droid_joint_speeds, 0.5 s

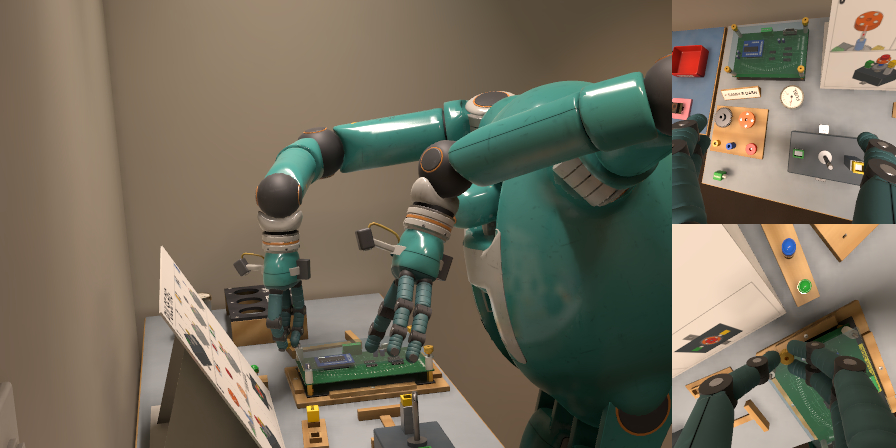R joints 88 34 -76 91 -97 84 12, 461 -18 97, 4 1 -100, -45 -89 -3, 6, tips 0 -12 145, 12 11 146, -12 11 146. L joints 57 112 -54 137 -109 66 -36, 377 424 202, 43 23 -87, 5 -97 -23, 126, tips 0 84 140, 12 -83 141, -12 -83 141. Torso joints 480. Base. Camera 611 1691 600, -14 -97 -18, -99 15 -7

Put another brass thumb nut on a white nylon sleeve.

[0.03, -0.21, -0.04, -0.07, 0.02, 0.02, -0.30, 1.00, 0.000, 0.000, 0.000, 0.000, 0.000, 0.000, 0.000, 0.000, 0.000, 0.00, 0.00, 0.00, 0.00, 0.00, 0.00, 0.00, 0.00, 0.000, 0.000, 0.000, 0.000, 0.000, 0.000, 0.000, 0.000, 0.000, 0.000, 0.000, 0.000, 0.000]
